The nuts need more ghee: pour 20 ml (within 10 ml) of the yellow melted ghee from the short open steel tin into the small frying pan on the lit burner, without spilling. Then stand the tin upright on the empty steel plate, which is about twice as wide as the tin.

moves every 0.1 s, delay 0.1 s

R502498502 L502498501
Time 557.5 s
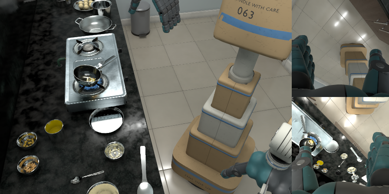C547 R505627479500600500583500444156t500404681i543593684m514593684r486593684l457593684e525529555 L586696332500600501417500556156t500597680i543407683m514407683r486407683l457407683e639648394

R502500503 L502501501
R502506503e503503492 L502506501e497503498
R502514502e503511492 L502514501e497511498
R502520502e503516491 L502520501e497517498
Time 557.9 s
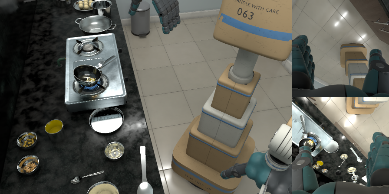C547 R505631479500600500583500444156t500404681i543593684m514593684r486593684l457593684e525533554 L586699333500600501417500556156t500597680i543407683m514407683r486407683l457407683e639651394

R501523502e502517490 L502524500e497518499
R502523503e502517491 L502524501e497518499
R502521502e502516491 L502521501e497517499
R502519502e503516492 L501518501e497516498
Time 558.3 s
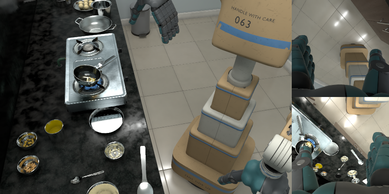C547 R505642479500600500583500444156t500404681i543593684m514593684r486593684l457593684e525542554 L586710332501600501417500556156t500597680i543407683m514407683r486407683l457407683e639661394

R502517503e503516493 L502518501e497516498
R502517503e503516493 L502518501e497516498
R502518502e503516492 L502518501e497516498
R502518502e503516492 L502518500e497516498
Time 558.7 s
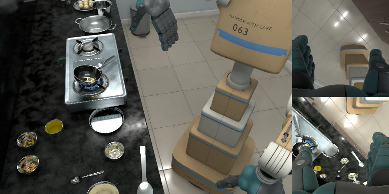C547 R505650479500600500583500444156t500404681i543593684m514593684r486593684l457593684e524549554 L586718333500600501417500556156t500597680i543407683m514407683r486407683l457407683e639668394

R502517502e502516493 L501518500e497516498
R502514502e503517495 L501514501e497515497
R502508503e503512495 L501508501e497511497
L502501501
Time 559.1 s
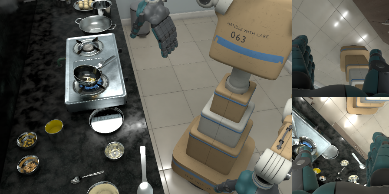C547 R505657479500600500583500444156t500404681i543593684m514593684r486593684l457593684e524560555 L586726332500600501417500556156t500597680i543407683m514407683r486407683l457407683e639678394

hold
hold
hold
hold
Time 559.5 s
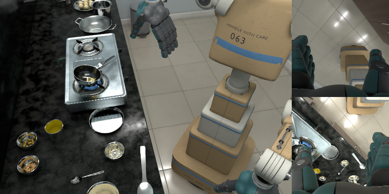C547 R505657479500600500583500444156t500404681i543593684m514593684r486593684l457593684e524560555 L586725332500600501417500556156t500597680i543407683m514407683r486407683l457407683e639678394

hold
R501499501499500500500
R500500500498500500500
R499501498497500500500
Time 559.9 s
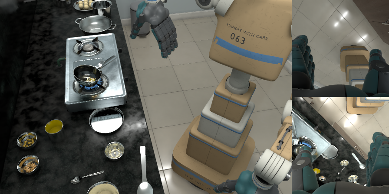C547 R505658479500600498583499444156t500404681i543593684m514593684r486593684l457593684e523561556 L586726332500600501417500556156t500597680i543407683m514407683r486407683l457407683e639678394

R498501496496500500500
R497502494495500499500
R496504492494500499500
R495504490493500499500
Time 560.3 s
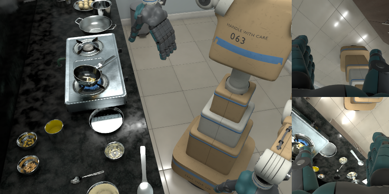C547 R503659475501600491583494445156t500404681i543593684m514593684r486593684l457593684e520565557 L586726333500600501417500556156t500597680i543407683m514407683r486407683l457407683e639678394

R495504488491500498500
R494505487490500498500
R493506486489501498500
R492506484488501498500
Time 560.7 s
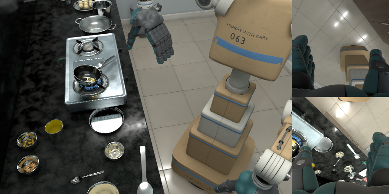C547 R499662468505597477582483446156t500404681i543593684m514593684r486593684l457593684e513573561 L586726333500600501417500556156t500597680i543407683m514407683r486407683l457407683e639678394

R492506483487501498500
R492505482486502498500
R491505481485503497500
R490505481484503497500
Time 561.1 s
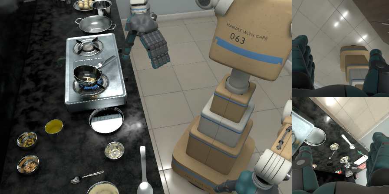C547 R494666458508590458580469448156t500404681i543593684m514593684r486593684l457593684e505585565 L586726333500600501417500556156t500597680i543407683m514407683r486407683l457407683e639678394

R489504481483503497500
R489502481482504496500e486541510
R488500481482505496500e486544512
R486497481481506496500
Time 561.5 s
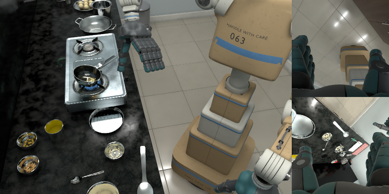C547 R489668448510578439575454453156t500404681i543593684m514593684r486593684l457593684e500598569 L586726333500600501417500556156t500597680i543407683m514407683r486407683l457407683e639678394

R482493480479507496500
R477487479477508495500
R472482480475509495500
R465477482474510495500
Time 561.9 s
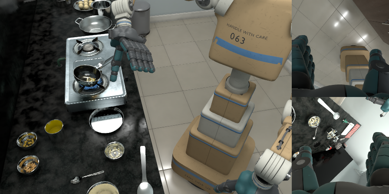C547 R477663436506550414565433466156t500404681i543593684m514593684r486593684l457593684e496623573 L586726333500600501417500556156t500597680i543407683m514407683r486407683l457407683e639678394

R457473485473512494500
R449472488473515494500
R442475493473518494500
R437480499474520492500
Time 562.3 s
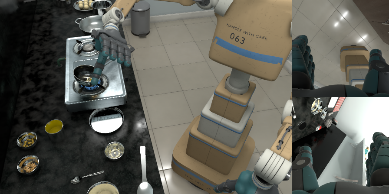C547 R454653429489513402553417483156t500404681i543593684m514593684r486593684l457593684e496647571 L586726333500600501417500556156t500597680i543407683m514407683r486407683l457407683e639678394

R432486505474523489500
R429494510474526485500
R428503516474528480500
R430513520475529475500
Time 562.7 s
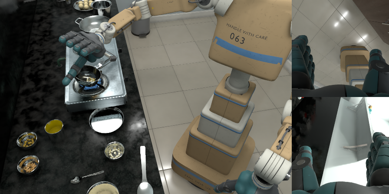C547 R422650432453484413528404502156t500404681i543593684m514593684r486593684l457593684e498669560 L586726332500600501417500556156t500597680i543407683m514407683r486407683l457407683e639678394

R438522522476528472500
R450531521477527471500
R462536519478525471500
R472541515480522471500
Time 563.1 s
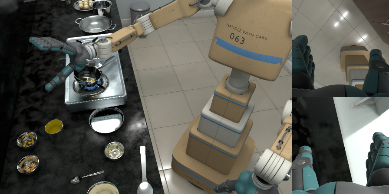C547 R398664441418488444492406532156t500404681i543593684m514593684r486593684l457593684e502682545 L586726332500600501417500556156t500597680i543407683m514407683r486407683l457407683e639678394

R482544511481521471500
R492546506482520471500
R501546501483518472500
R508545495483517473500
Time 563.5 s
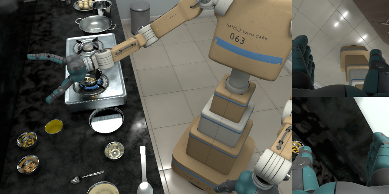C547 R393686445406516470468428562156t500404681i543593684m514593684r486593684l457593684e505688531 L586726332500600501417500556156t500597680i543407683m514407683r486407683l457407683e639678394

R515541489483516474500
R521535483482516475500
R524528478482516477500
R524519475483514481500
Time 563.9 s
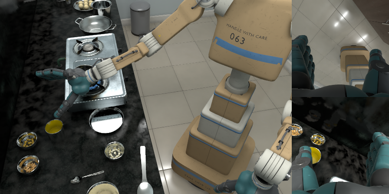C547 R399702439410541483465457583156t500404681i543593684m514593684r486593684l457593684e507690520 L586726332500600501417500556156t500597680i543407683m514407683r486407683l457407683e639678394

R522510475485512485500
R519504478487511489500
R517500481489509491500
R514498484491507493500
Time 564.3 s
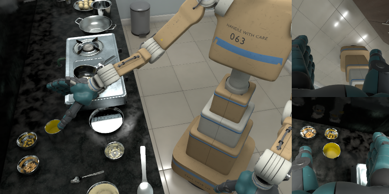C547 R409708428419557488476487596156t500404681i543593684m514593684r486593684l457593684e509688503 L586726332500600501417500556156t500597680i543407683m514407683r486407683l457407683e639679394

R512497485492506495500
R510497488493505496500
R509497491495504497500
R507497495497503497500
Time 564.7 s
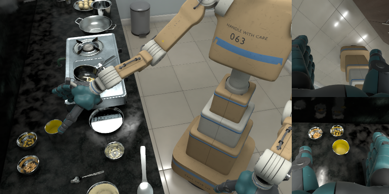C547 R413708422421561488484498599156t500404681i543593684m514593684r486593684l457593684e510687498 L586726332500600501417500556156t500597680i543407683m514407683r486407683l457407683e639679394

R504497497
hold
hold
hold
